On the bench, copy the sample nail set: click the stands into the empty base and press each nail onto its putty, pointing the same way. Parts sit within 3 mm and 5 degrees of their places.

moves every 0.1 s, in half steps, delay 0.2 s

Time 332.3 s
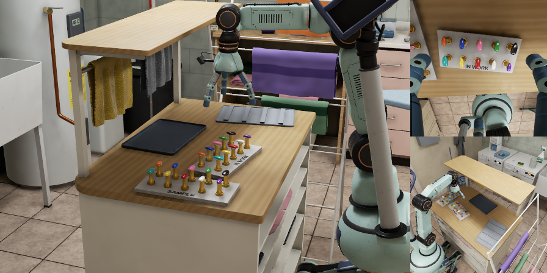C521 R517636680500600500579500561142t500418646i571541647m429541647e602580671

Rt500507499i491495499m509495499
Rt500506500i491494500m510494500
Rt500505500i490494500m510494500
Rt500506500i490494500m510494500
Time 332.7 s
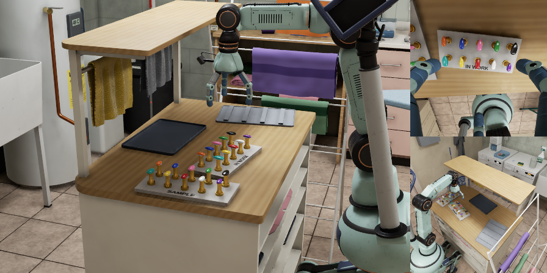C521 R517636680500600500579500561119t500432647i558534647m442534647e602580671

Rt500507500i490494500m510494500
Rt500508500i490494500m510494500
Rt500508500i490494497m510494497
Rt500508500i490494493m510494493
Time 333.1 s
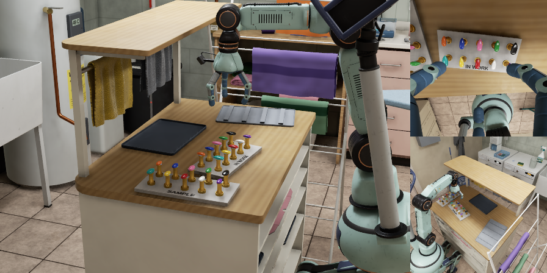C521 R517636680500600500579500561095t500440647i547527647m454527647e602580671

Rt500509500i490494490m510494489
Rt500509500i489494489m511494489
Rt500512494i490494492m510494492
Rt500512490i490495495m510495496
